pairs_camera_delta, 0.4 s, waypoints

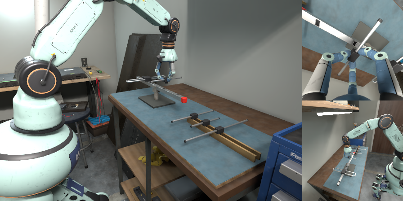R 81 -112 988, -1 94 35, -50 -31 81, 23, tips 0 -13 145, 20 12 146, -19 11 146. Base. Camera 396, 0 -94 -35

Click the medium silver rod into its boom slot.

position x=-11 y=+17 z=-4 rotation rx=+0.3 ry=-0.2 rz=+0.1 grip=-14 thumb thumb_x=+0 thumb_y=+23 thumb_z=-14 index index_x=-33 index_y=-19 index_z=-23 middle middle_x=+33 middle_y=-19 middle_z=-24
